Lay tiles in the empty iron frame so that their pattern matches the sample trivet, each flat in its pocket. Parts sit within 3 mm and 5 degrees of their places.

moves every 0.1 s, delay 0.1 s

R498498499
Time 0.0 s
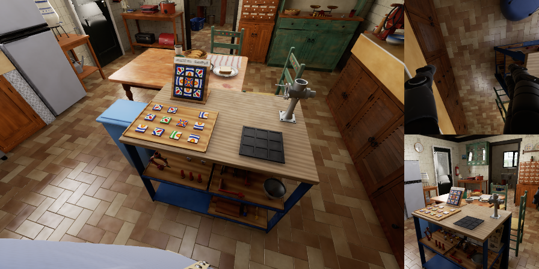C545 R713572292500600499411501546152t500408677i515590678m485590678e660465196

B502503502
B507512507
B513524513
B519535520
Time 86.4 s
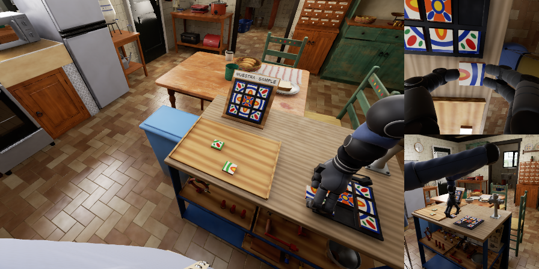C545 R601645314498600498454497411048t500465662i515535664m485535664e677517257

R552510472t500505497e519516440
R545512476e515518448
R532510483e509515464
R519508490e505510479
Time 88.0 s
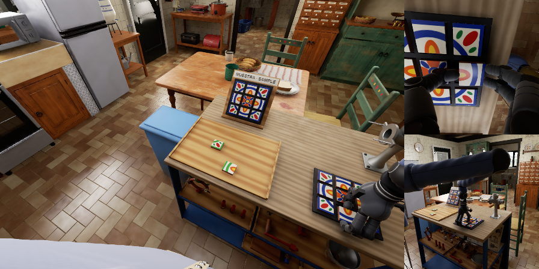C545 R626657302499600498454498411050t500464661i515536665m485536665e688529226

R500496502502500499500
R501495505504500497500
R501495505505500497500t500498500i500499499m500499500
R500496504505500498500t500499499m500499499
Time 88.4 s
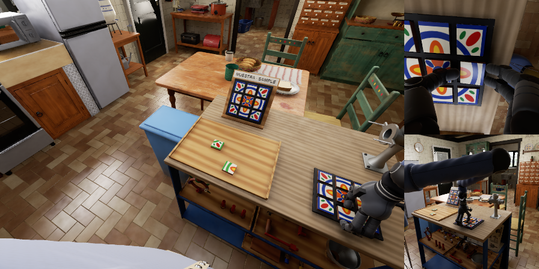C545 R626655303501600502454502411053t500463664i515539668m485539668e688528225

R500497503i500497498
Rm500496498
Rt500500501m500496498
R499499501t500499502m500498499
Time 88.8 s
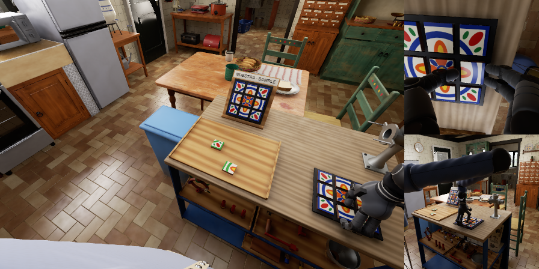C545 R627655304502600505454506411053t500463664i515537667m485538667e688529224

Ri500501500m500501500
Rt500498501i500502501
R499495499t500496504i500504504m500504504
R499488500i500504504m500504504
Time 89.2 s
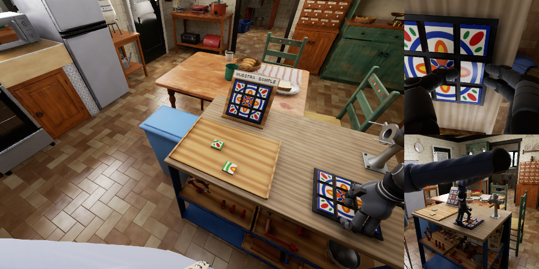C545 R627655304502600505454506411054t500461665i515538667m485537667e688529224

R499482500t500494508i500503508m500503508e498490495
R498478500499500500500t500488508i500513508m500513508
R500470504t500488506i500511505m500511505
R502457511498500501500i500511503m500511503
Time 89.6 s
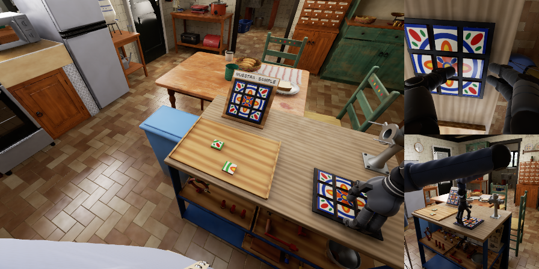C545 R627647304502600505454505411075t500450675i515548676m485548676e687525222

R506448521497500501500t500496500e493473505
R509446530496500501500t500497500i500503501e490469514
R509453532e489470516
R506467525498500501500e489472513
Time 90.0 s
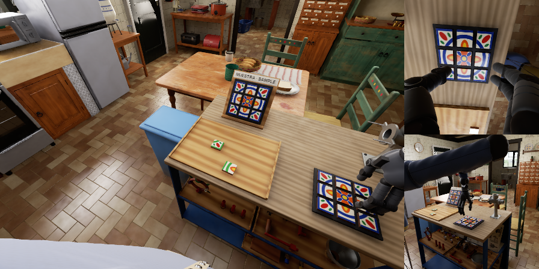C545 R630626314501600501455502411089t500444676i515555678m485555678e684514224

R504481514e490477509
R501492505e496491503
hold
hold
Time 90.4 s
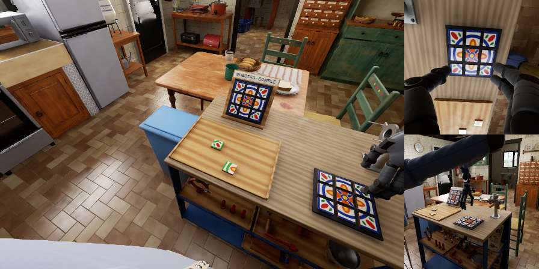C545 R632620320500600500455500411090t500443676i515555678m485555678e681504228

hold
hold
hold
hold
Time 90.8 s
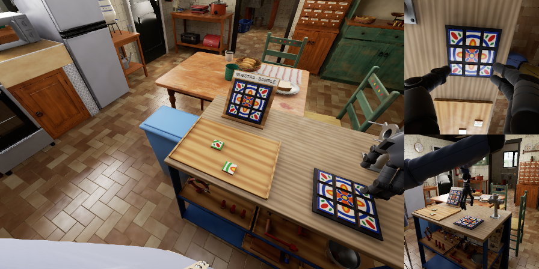C545 R632620320500600500454500411090t500443676i515555678m485555678e681504228

hold
hold
hold
hold
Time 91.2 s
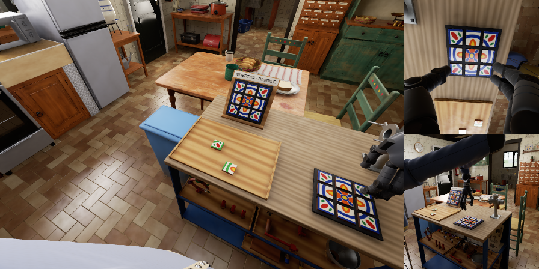C545 R632620320500600500454500411090t500443676i515555678m485555678e681504228

hold
hold
hold
hold
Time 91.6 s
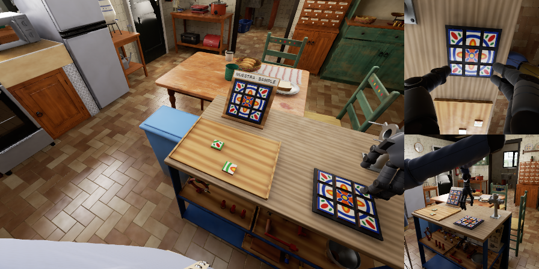C545 R632620320500600500454500411090t500443676i515555678m485555678e681504228

done
